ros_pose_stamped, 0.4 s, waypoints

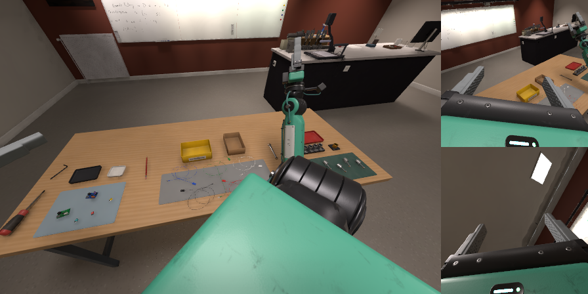R 324 -733 555, 43 -44 79, 21 -80 -56, 110. L 533 28 531, 34 -94 -7, -90 -30 -31, 110. Camera 108 -63 687, 47 -53 -71, -75 -66 0
right_pose: {position: {x: 0.3244, y: -0.7328, z: 0.5550}, orientation: {x: -0.184, y: 0.269, z: -0.931, w: 0.166}}
right_gripper: {position: 0.1100}
left_pose: {position: {x: 0.5326, y: 0.0276, z: 0.5310}, orientation: {x: 0.525, y: -0.511, z: 0.612, w: 0.300}}
left_gripper: {position: 0.1100}

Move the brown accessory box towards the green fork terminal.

right_pose: {position: {x: 0.4093, y: -0.6911, z: 0.4630}, orientation: {x: -0.433, y: 0.225, z: -0.870, w: 0.069}}
left_pose: {position: {x: 0.5322, y: 0.0276, z: 0.5311}, orientation: {x: 0.524, y: -0.510, z: 0.612, w: 0.300}}
